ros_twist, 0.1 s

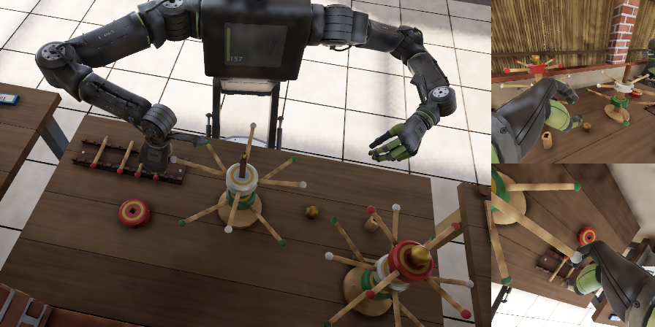R 330 -240 185, -65 -4 -76, 74 -26 -62, 29, tips 14 25 124, 24 69 125, 6 69 125, -10 40 66, -21 39 59. L 335 339 262, 11 -73 -68, -90 22 -38, 30, tips 15 -24 125, 24 -69 126, 6 -69 125, -10 -40 66, -21 -39 60. Base. Camera 893 -44 1073, -52 3 -85, -2 100 5

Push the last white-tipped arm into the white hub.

right_twist: {linear: {x: -0.072, y: -0.020, z: -0.096}, angular: {x: 0.04, y: 0.23, z: -0.08}}
right_gripper: {position: 0.029}
right_thumb: {thumb_x: 0.000, thumb_y: 0.000, thumb_z: 0.000}
right_index: {index_x: 0.000, index_y: 0.000, index_z: 0.000}
right_middle: {middle_x: 0.000, middle_y: 0.000, middle_z: 0.000}
right_ring: {ring_x: 0.000, ring_y: 0.000, ring_z: 0.000}
right_little: {little_x: 0.000, little_y: 0.000, little_z: 0.000}
left_twist: {linear: {x: 0.000, y: 0.000, z: 0.000}, angular: {x: 0.00, y: 0.00, z: 0.00}}
left_gripper: {position: 0.030}
left_thumb: {thumb_x: 0.000, thumb_y: 0.000, thumb_z: 0.000}
left_index: {index_x: 0.000, index_y: 0.000, index_z: 0.000}
left_middle: {middle_x: 0.000, middle_y: 0.000, middle_z: 0.000}
left_ring: {ring_x: 0.000, ring_y: 0.000, ring_z: 0.000}
left_little: {little_x: 0.000, little_y: 0.000, little_z: 0.000}
cmd_vel: {linear: {x: 0.000, y: 0.000}, angular: {z: 0.00}}
